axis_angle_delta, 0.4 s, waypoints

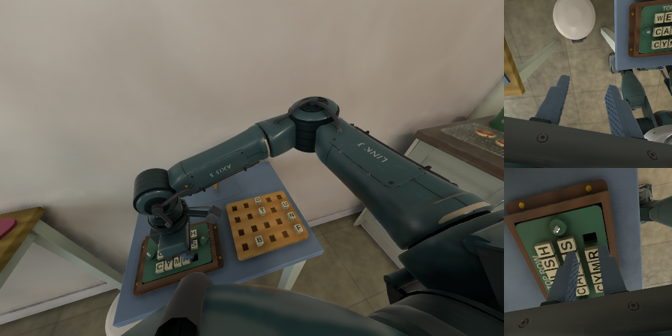R 332 73 78, -1 -1 -100, -100 -1 1, 25. L 341 336 283, 0 1 -100, -32 -95 -1, 44. Base. Camera 110 -24 498, 72 -22 -65, -29 -96 0

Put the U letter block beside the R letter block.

right position: 3.8 -14.3 0.7; rotation: -0.28 0.91 -0.31 0.1; gripper: 3.2
left position: 0.0 -0.1 0.0
base: 0.0 0.0 0.0
